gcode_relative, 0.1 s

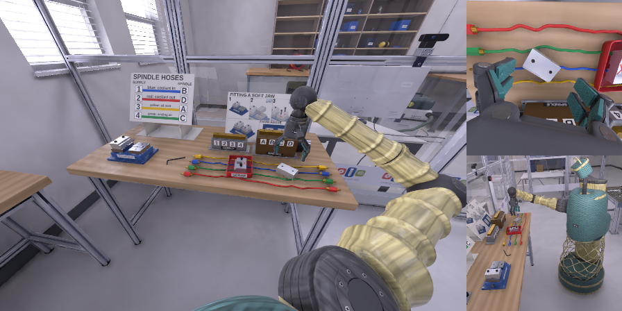R 370 -618 107, 0 0 -100, 93 38 0, 102. Base. Head -42 34. Camera 116 -60 479, 62 -55 -56, -67 -74 0

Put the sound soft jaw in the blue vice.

G91 G1 X-2.3 Y-3.0 Z-2.5 A0.1 B-0.1 C-4.2 S101.9
